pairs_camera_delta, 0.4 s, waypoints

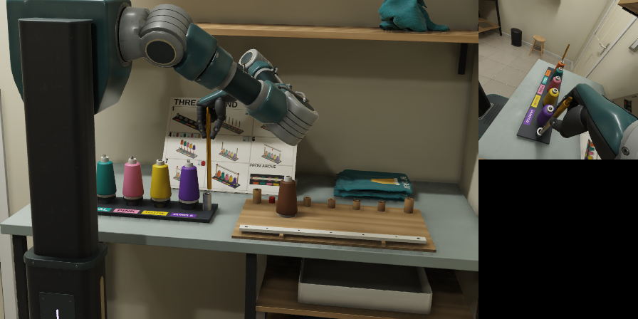R -85 -69 1705, -12 99 1, -96 -12 26, 2, tips 16 33 124, 16 55 126, 7 45 63, -10 43 56, -22 41 51. Base. Camera 602, 2 -97 -26

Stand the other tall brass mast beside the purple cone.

position x=-4 y=+7 z=+1 grip=-2 thumb thumb_x=+2 thumb_y=+10 thumb_z=-3 index index_x=+2 index_y=-10 index_z=-4 middle middle_x=+0 middle_y=+0 middle_z=+0 ring ring_x=+0 ring_y=+0 ring_z=+0 little little_x=+1 little_y=-1 little_z=+0 | base forward=+0 left=+0 turn_left=+0.0
